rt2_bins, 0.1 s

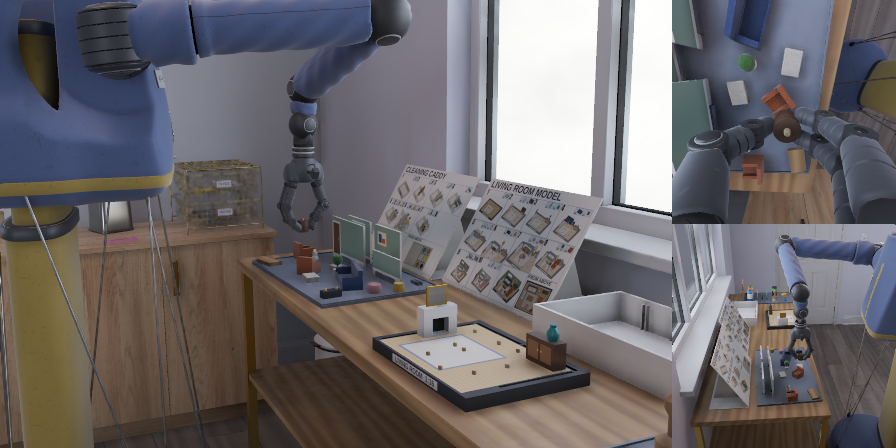R 510 142 149, -2 -1 -100, -98 -20 2, 21, tips 0 -22 176, 15 22 178, -15 21 177. Base. Camera 196 -1858 508, 19 96 -18, 98 -20 -2

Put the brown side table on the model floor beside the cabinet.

0 136 106 129 128 128 128 244 128 128 128 128 128 128 128 128 128 128 128 128
